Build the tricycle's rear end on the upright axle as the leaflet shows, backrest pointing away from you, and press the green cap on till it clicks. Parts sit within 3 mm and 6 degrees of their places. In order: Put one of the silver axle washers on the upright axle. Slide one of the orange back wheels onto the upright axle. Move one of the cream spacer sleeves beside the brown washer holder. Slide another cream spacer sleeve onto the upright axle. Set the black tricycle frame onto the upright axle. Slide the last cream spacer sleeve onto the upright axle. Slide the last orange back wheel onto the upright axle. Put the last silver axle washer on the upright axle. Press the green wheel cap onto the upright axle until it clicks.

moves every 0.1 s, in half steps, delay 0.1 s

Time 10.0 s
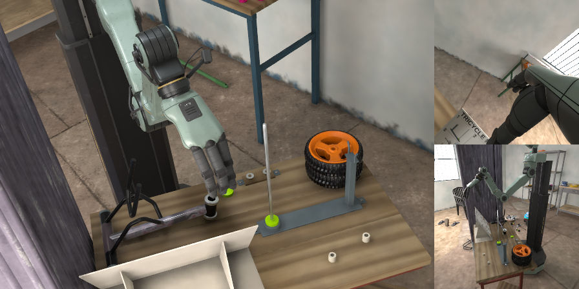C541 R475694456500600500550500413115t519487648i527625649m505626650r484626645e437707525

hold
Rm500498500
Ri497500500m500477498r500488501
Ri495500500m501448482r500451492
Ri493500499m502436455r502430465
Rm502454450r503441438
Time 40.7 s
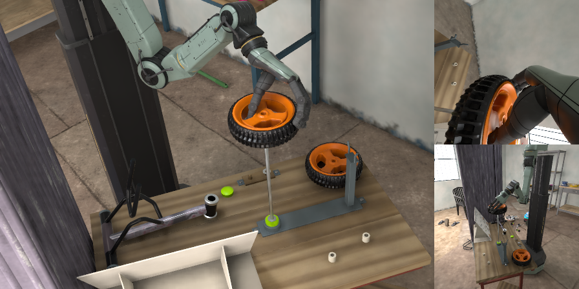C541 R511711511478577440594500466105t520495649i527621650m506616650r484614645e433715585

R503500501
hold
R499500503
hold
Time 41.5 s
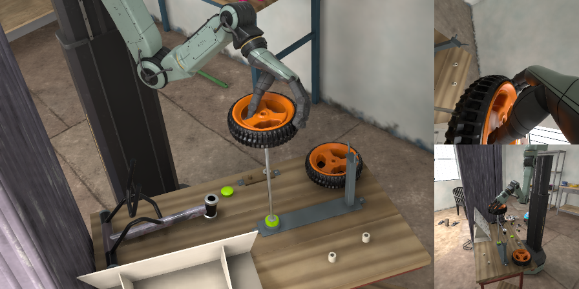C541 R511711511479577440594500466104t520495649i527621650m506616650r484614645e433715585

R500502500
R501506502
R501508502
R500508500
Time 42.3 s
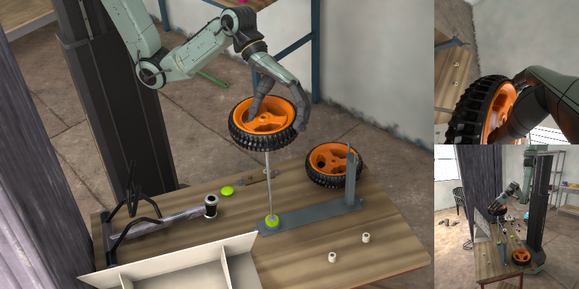C541 R511714511478577440594500466104t520495649i527621650m506616650r484614645e431715585

hold
R500520500
R500542500
R500562500
R500576500
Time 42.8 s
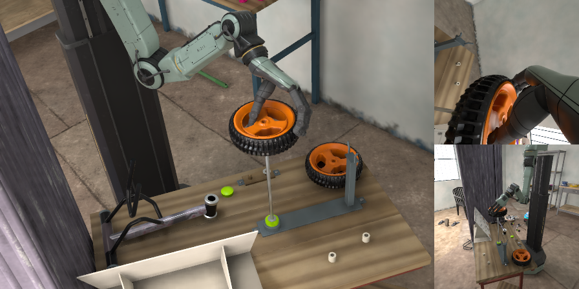C541 R511719511478577440594500466104t520495649i527621650m506616650r484614645e429716587

R500592500
R500600500
R500604500
R501606502
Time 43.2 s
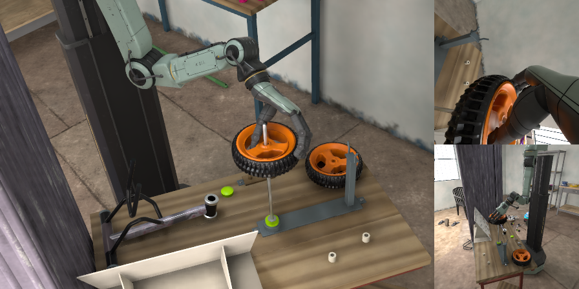C541 R511738511478577440594500465104t520494649i527621650m506616650r484614645e422718590

R501604502
R500604500
R500604500
R501604502
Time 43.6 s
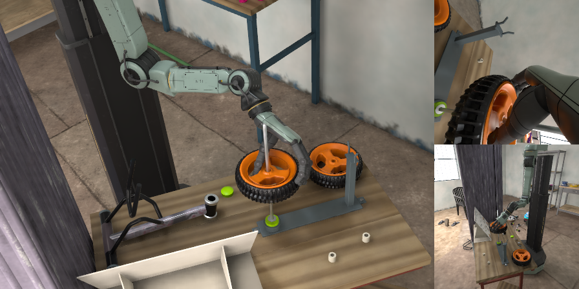C541 R511762511478577440594500465104t520494649i527621650m506616650r484614645e418719592

R500602500t501525502i499487503m499490500
R500598500
R501586502
R501572502
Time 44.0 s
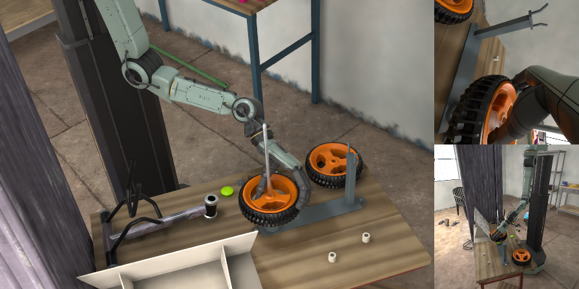C541 R511786511478577440594500465104t521495649i527622650m505616650r484614645e420718591

R502552499
R502534499
R501516502
R501504502
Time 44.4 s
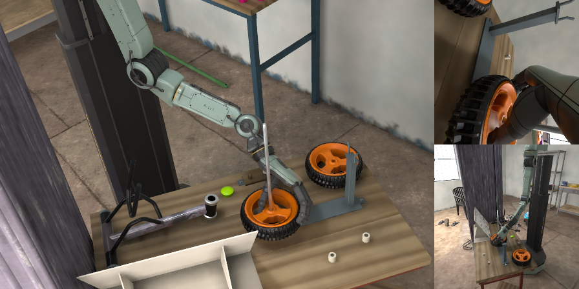C541 R511798511478577440594500466104t521495649i527622650m505615650r484614645e424718589

hold
hold
Rt500518503i500489503m500492501
Rt500506501i500496501m500497500
Rt500501500i500499500m500501500
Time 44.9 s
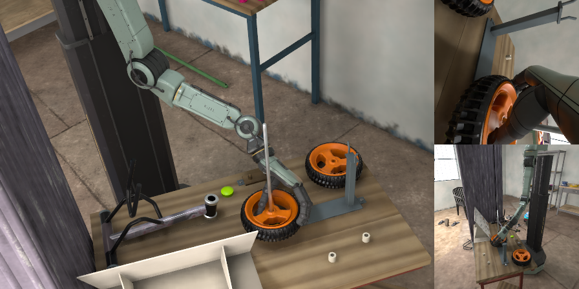C541 R511799511479577440594500466106t520494649i527622650m505615650r484614645e424717589

Rt500501500i499500500r500501500
Rt500501500i500501500m500501500r500502500
Rt500500501m500501500r500502500
R500500500t500499501i500501500m500503500r500504500
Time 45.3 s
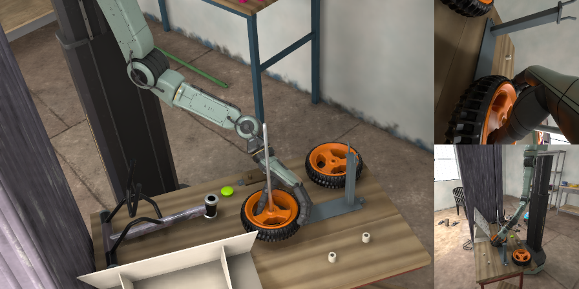C541 R511799511479577440594500466109t520492648i527624649m505617650r484616645e424717589

Rt500496499i500501500m500508500r500508500
Rt500496499m500508500r500510500
Ri501500500
Rt500499500i501500500m501502500r500503500
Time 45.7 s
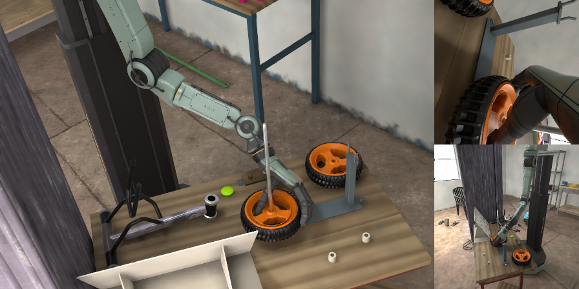C541 R511799511478577440594500466115t520487647i527626649m504625650r484625645e424717589

hold
hold
Rt500501500
R500496500
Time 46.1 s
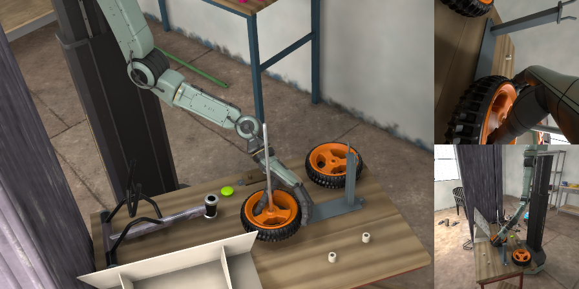C541 R511799511478577440594500466115t520486647i527626649m505626650r484627645e424717589

R500478500
R502458503
R507446519
R513444541
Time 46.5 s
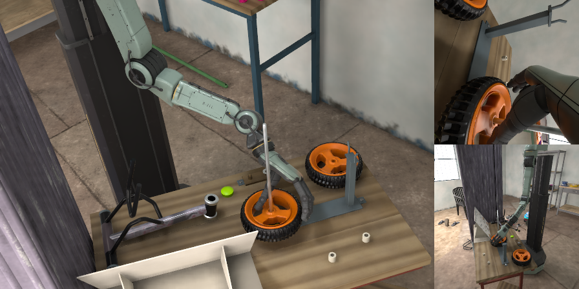C541 R512792512479577440594500466115t520487647i528626649m505626650r484627645e422718590

R520450560
R524464567
R515482545
hold
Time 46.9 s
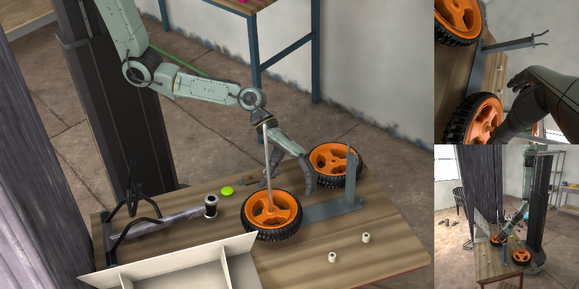C541 R516783525479577440594499466115t520487647i528626649m505626650r484627645e419719594

hold
R501500497
hold
hold
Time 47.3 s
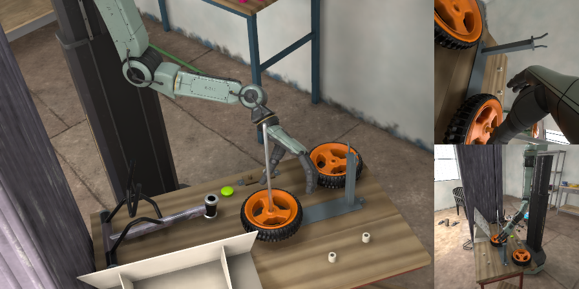C541 R516783525478577440594500466115t520487647i528626649m505626650r484627645e419719594

Ri499499500m500499500
Ri498499500m500480498r500490501
Ri495500500m500447483r500456495
Ri494500499m502434454r502427465
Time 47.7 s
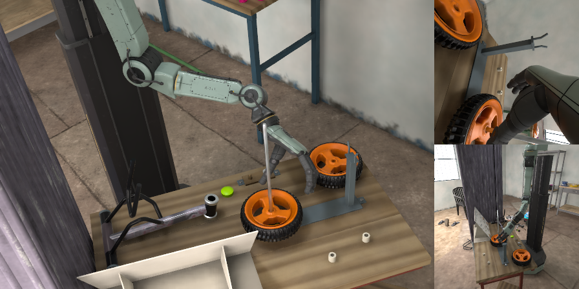C541 R516783525478577440594500466112t520487647i526625649m505612649r484619646e420719594

Ri495500499m503453446r503438441
Ri497500500m502481460r503470447
hold
Rm500499495r500500489
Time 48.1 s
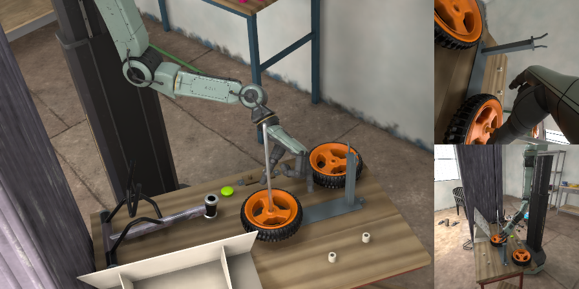C541 R516783525478577440594500466082t520488648i520626648m508553593r486548587e419719594

hold
R510492494t500508501i500497501
R532480483504498500500t500512501i500494501r500500499
R557470470510494501500t500513501i500491501
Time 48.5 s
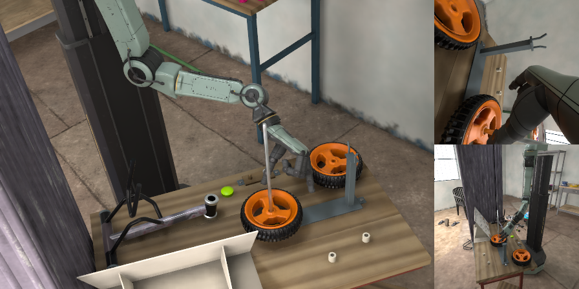C541 R518781524479577440594500466076t520492648i520623649m508552590r486548580e420718594

R576462459512492500500t500511500i500490500
R588454452513492499500t500511500i500490500
R594450447517490497500t500511500i500490500
R599444447517488494500t500511500i500490500
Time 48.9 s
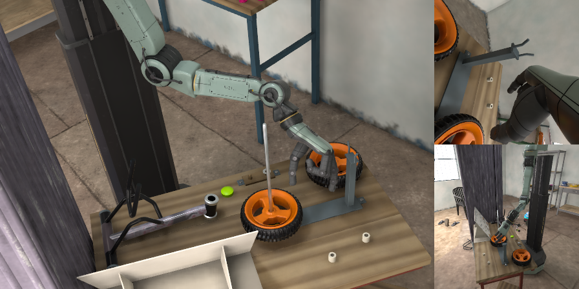C541 R536773515482583447596503472054t520507649i520610650m508552590r486548580e435714586

R598442450516486492500t500511500i500490500
R593442453516484492500t500511500i500489500
R585446458516484495500t500509500i500489500
R569454467515486493500t500508500i500489500
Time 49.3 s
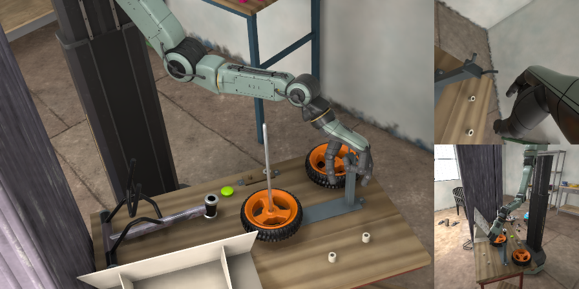C541 R557761504490589456598502483034t520521649i520596650m508552590r486548580e455703573

R553462475513486494500t500507500i500489500
R533476485509490495500t499500500i500498500m500500499r500500499
R512490493t500509498i501490498m500500497r500501497
Rt500499500i500498500m500501500r500501500
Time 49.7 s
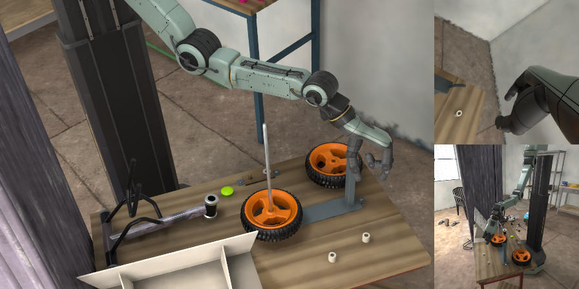C541 R568754499496593462600500491023t519527649i520587650m508552589r486548580e465692563

R498500501t500499500i499500500m500500501r500500501
Rt501508499i501493499m500500499r500500499
Rt500500501i500500501m500500501r500499500
Rt500503500i500498500
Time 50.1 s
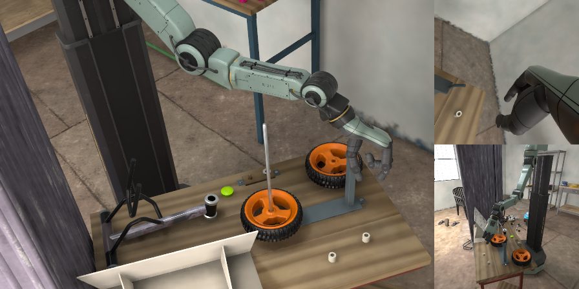C541 R567754499497593462600500491014t520533648i521580649m508552588r486549579e465692563

R500502500t499496501i499503501
R500510500r500500501e502508499
R500522500e502522499
R500534500e500534500
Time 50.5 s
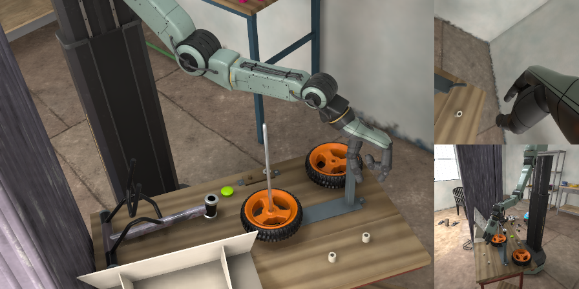C541 R567756499497593462600500491018t519530649i520583650m508552590r486548580e465693563

R500544500e502538499
R500548500e502538499
R500542500e502538499
R500538500e500538500
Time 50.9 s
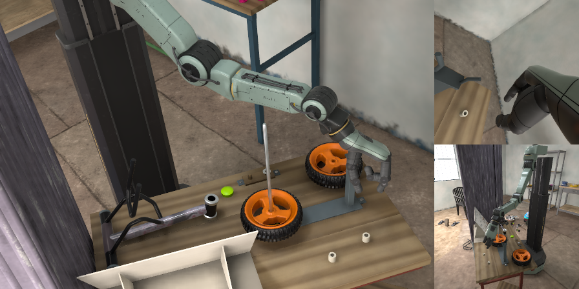C541 R568766499497593462600500491019t519530649i520583650m508552590r486548580e465701563

R500538500e500538500
R500540500e500538500
R500538500e500538500
R500534500e500538500
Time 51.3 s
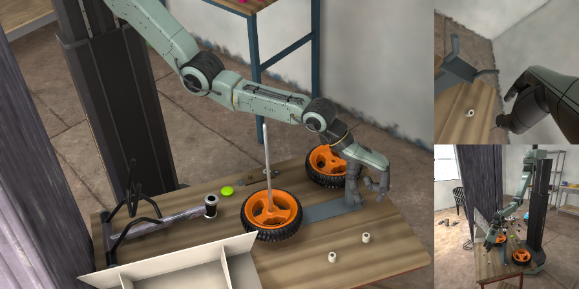C541 R568775499497593462600500491019t519530649i520583650m508552590r486548580e466709563

R498536501e500538500
R498536501e500538500
R500538500e502538499
R500538500e502538499
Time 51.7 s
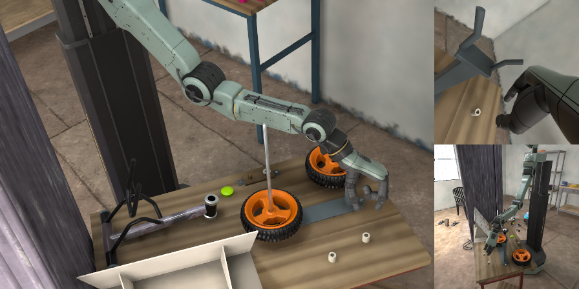C541 R567783499497593462600500491019t519530649i520583650m508552590r486548580e465718563

R500538500e500538500
R500536500e500538500
R500536500e500538500
R500536500e500538500
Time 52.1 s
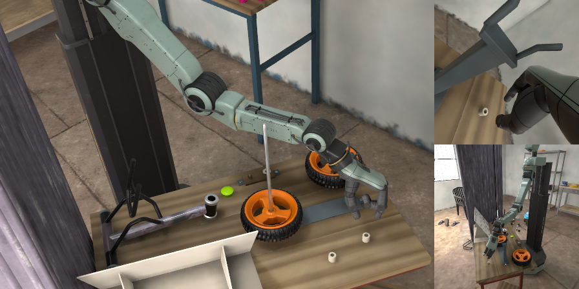C541 R568791499497593462600500491019t519530649i520583650m508552590r486548580e465726563

R500536500e500538500
R500530500e500538500
R500518500e500534500
hold
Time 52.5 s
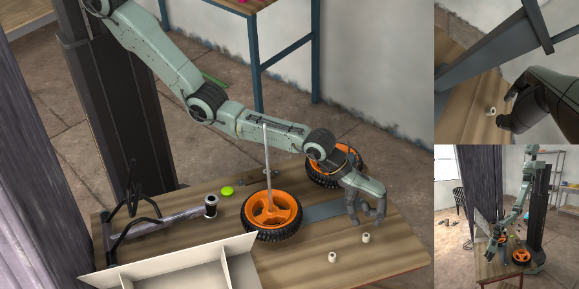C541 R568798499497593462600500491019t519530649i520583650m508552590r486548580e465735563

hold
hold
hold
R500502500
R499504498
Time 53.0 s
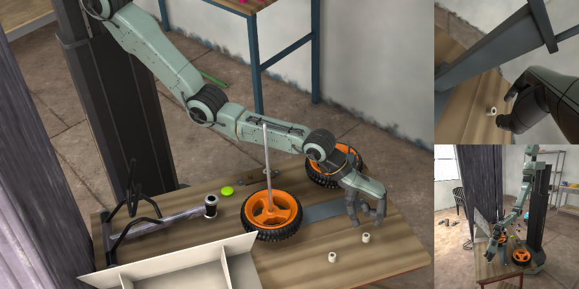C541 R568799499497593462600500491019t519530649i520583650m508552590r486548580e465737563

R499516498
R498530497501500502500
R499540494
R499542491
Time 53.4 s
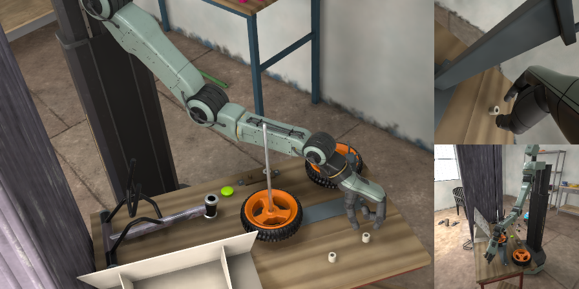C541 R567802499496593463600500491019t519530649i520583650m508552590r486548580e466736562

R499536494
R500528496
R501514497
hold
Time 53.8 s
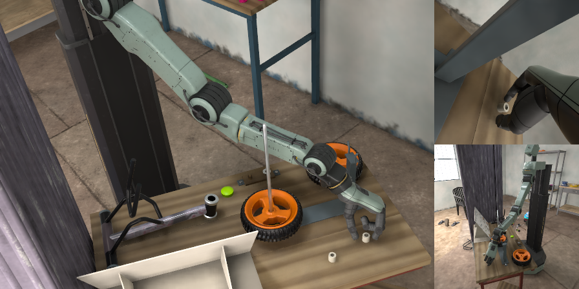C541 R567810497496593463600501491019t519530649i520583650m508552590r486548580e468733560

hold
Rt500504500i500496500
Rt500506500i500495500
Rt500506500i501494500
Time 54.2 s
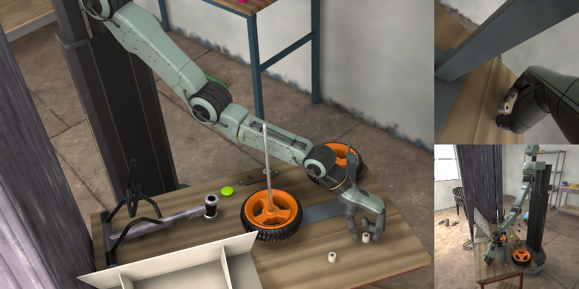C541 R567810497497593463600500491016t519531649i520582650m508552590r486548580e468733560

Rt500505500i501494500
Rt500504500i501493500
Rt500505500i501493500
Rt500505500i501492500
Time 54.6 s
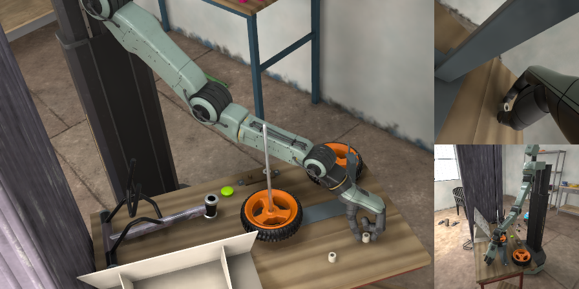C541 R568810497497593463600500491007t520538649i521576651m508552590r486548580e468733560

Rt500505500i501492500
Rt500502499i501494498
Rt501506498i502491497m500500497r500501498
Rt501511496i502488495m500499496r500500496
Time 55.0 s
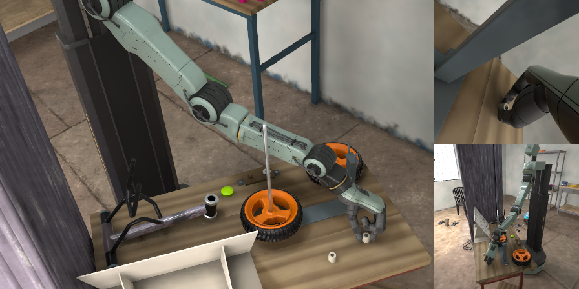C541 R568810497497593463600500491004t519539649i521573651m508552590r486548580e468733560

hold
Rt501512497m500500496r500500496
Rt501511497i502488497m500500496r500500497
Rm500500496r500500497
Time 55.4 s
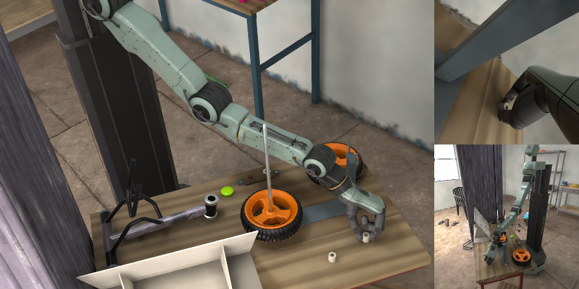C541 R567810497497593463600500491003t520540649i521573650m508552585r486548575e468733560

Rm500500496r500501497
hold
R493498504501502502500m500500496r500501497
R480486510502508503500
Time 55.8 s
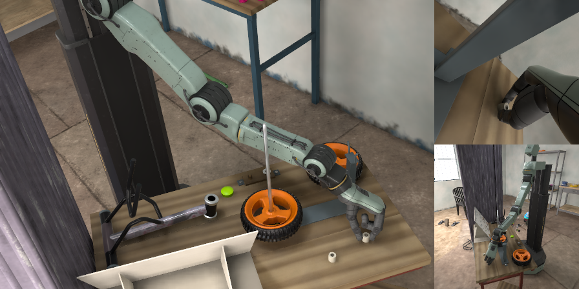C541 R567810497496593463600500491003t520540649i521573651m508552580r486549571e468733560

R465478516500516504500m500501497r500501497
R449480524499522505500t501510498i502489497m500501498
R441484531500526507500t501511497i502488496m500501498r500501498
R434486538500528507500m500501499r500501499
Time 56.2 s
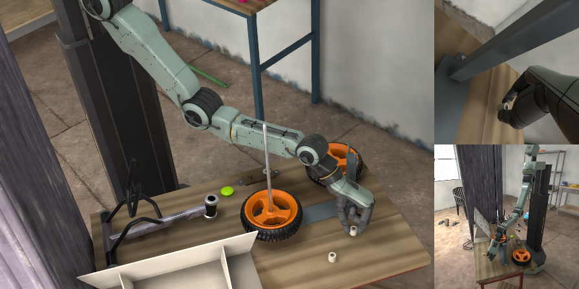C541 R558806502489593464597503478003t520540649i522573651m508553577r486550568e461741566

R429486548497530507500r500501499
R426490563496530505500
R428492579498528504500
R437494589499524503500
